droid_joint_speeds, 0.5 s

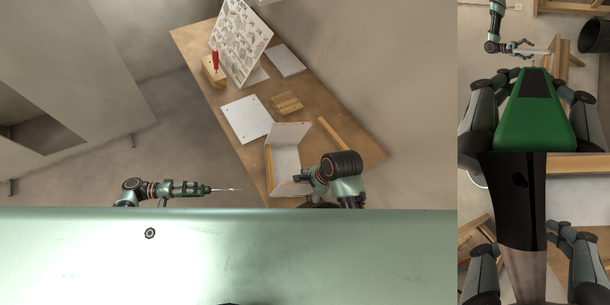R joints -23 15 128 14 -103 7, 288 -276 111, 0 0 -100, 100 5 0, 40, tips 0 -29 145, 12 28 146, -12 27 147. L joints -14 14 74 103 -94 -120, 278 110 101, 0 -100 -1, 0 1 -100, 35, tips 0 26 145, 12 -26 146, -12 -26 146. Torso joints 807. Base. Camera 112 1 786, 42 0 -91, 1 -100 0

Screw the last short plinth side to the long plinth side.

[-0.01, -0.02, -0.07, -0.02, 0.07, -0.03, 0.68, 0.000, 0.000, 0.000, 0.000, 0.000, 0.000, 0.000, 0.000, 0.000, 0.00, 0.00, 0.00, 0.00, 0.00, 0.00, 0.84, 0.000, 0.000, 0.000, 0.000, 0.000, 0.000, 0.000, 0.000, 0.000, 0.000, 0.000, 0.000, 0.000]
